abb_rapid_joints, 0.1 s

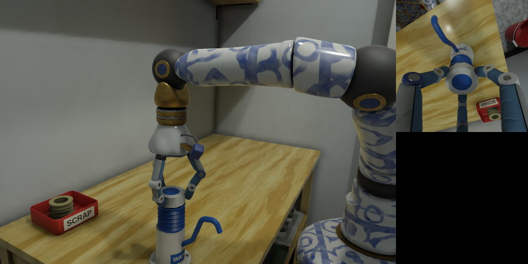R joints 111 -48 100 85 47 86 -30, 508 193 160, 0 0 -100, 94 33 0, 52, tips 0 -34 146, 29 17 146, -29 18 146. Torso joints 388. Base. Camera 320 719 428, 24 -94 -24, -97 -26 3
MoveAbsJ [111.0,-47.8,100.2,85.0,47.0,86.0,-29.7], vmax, fine, tool0;
g_MoveTo 51.8;
Set_thumb [0.0,-33.9,145.8];
Set_index [28.6,16.8,145.6];
Set_middle [-29.4,18.2,145.8];
Set_torso [388.1];
Set_base [0.0,0.0,0.0];

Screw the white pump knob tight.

MoveAbsJ [110.2,-51.2,95.6,85.2,51.0,88.6,-6.1], vmax, fine, tool0;
g_MoveTo 36.4;
Set_thumb [0.0,-13.3,138.3];
Set_index [1.7,0.9,132.5];
Set_middle [-2.1,0.6,132.4];
Set_base [-0.1,0.0,0.0];
